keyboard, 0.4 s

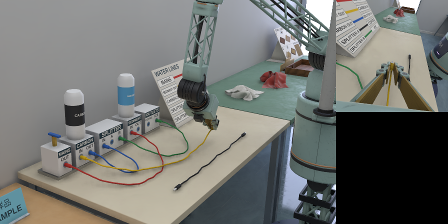R 207 663 1782, 32 65 68, 91 -1 -42, 12. Camera 748, 1 32 95, 100 -2 0

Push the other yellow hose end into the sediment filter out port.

> a49 r14 s7 q15 x12
